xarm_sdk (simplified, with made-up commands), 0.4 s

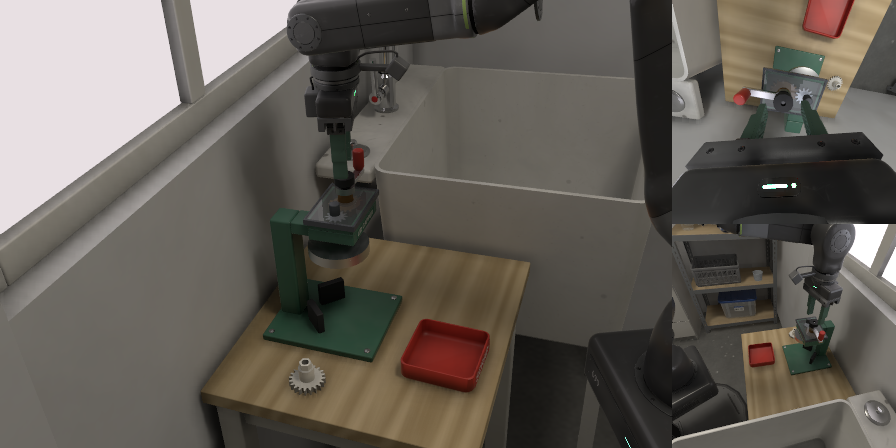R 517 -260 274, 0 0 -100, 15 99 0, 48. Camera 544 700 761, -1 -85 -53, -100 5 -7
arm.set_servo_cartesian([516.8, -259.5, 274.1, -179.9, -0.1, 171.1])
arm.set_gripper_position(370)

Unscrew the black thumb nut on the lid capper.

arm.set_servo_cartesian([515.8, -260.8, 248.8, -179.9, -0.3, 170.7])
arm.set_gripper_position(61)
